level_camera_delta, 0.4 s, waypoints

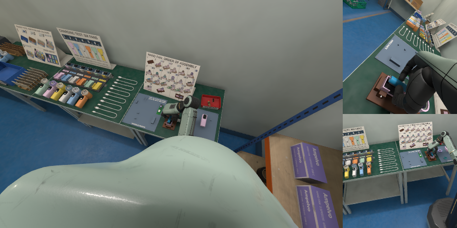R -13 787 416, -1 100 0, -94 -1 35, 5, tips 22 38 128, 25 69 131, 8 54 76, -13 51 67. Base. Head 19 60. Camera 1649, 0 87 50, 100 0 0

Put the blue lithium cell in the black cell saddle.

R501505499499500500495t501508497i501493496m500500500r500500500 B500500500 E499500
